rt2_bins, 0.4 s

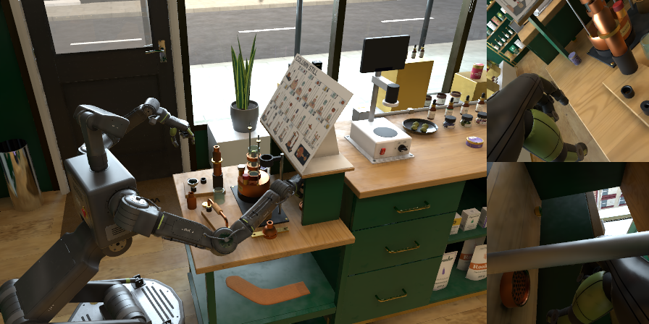R 747 -316 83, 70 -23 -68, 57 76 32, 50, tips 15 2 124, 14 91 125, 6 43 74, -10 40 66, -22 40 60. L 469 215 173, 14 -10 -99, -80 57 -17, 41, tips 15 -9 124, 15 -85 125, 7 -44 74, -10 -40 66, -22 -40 59. Base. Camera -306 -1351 1074, 50 71 -50, 81 -58 -1

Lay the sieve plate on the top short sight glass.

0 138 131 122 108 134 141 123 128 128 128 128 128 128 128 128 128 128 128 128 128 128 128 128 128 128 128 128 128 146 128 128 128 128 128 128 128 128 128 128 128 128 128 128 128 128 128 128
